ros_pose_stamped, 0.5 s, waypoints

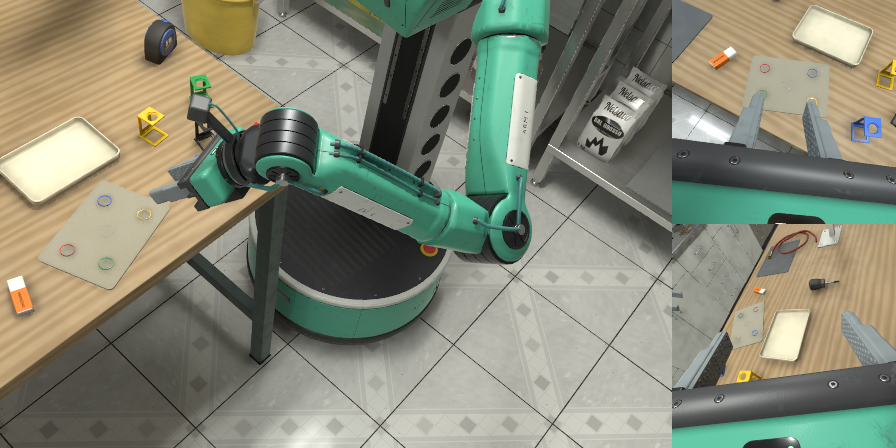R 571 -267 260, 76 53 -38, 47 -85 -24, 110. L 663 187 186, 41 -63 -66, -88 -46 -11, 40. Camera 979 746 938, -48 -39 -79, -74 66 12
right_pose: {position: {x: 0.5707, y: -0.2675, z: 0.2596}, orientation: {x: -0.818, y: -0.144, z: -0.506, w: 0.233}}
right_gripper: {position: 0.1100}
left_pose: {position: {x: 0.6631, y: 0.1867, z: 0.1859}, orientation: {x: 0.768, y: -0.488, z: 0.378, w: 0.172}}
left_gripper: {position: 0.0397}

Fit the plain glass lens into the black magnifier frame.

right_pose: {position: {x: 0.5707, y: -0.2684, z: 0.2593}, orientation: {x: -0.817, y: -0.144, z: -0.507, w: 0.233}}
left_pose: {position: {x: 0.7187, y: 0.0733, z: 0.0656}, orientation: {x: 0.832, y: -0.486, z: 0.234, w: 0.133}}
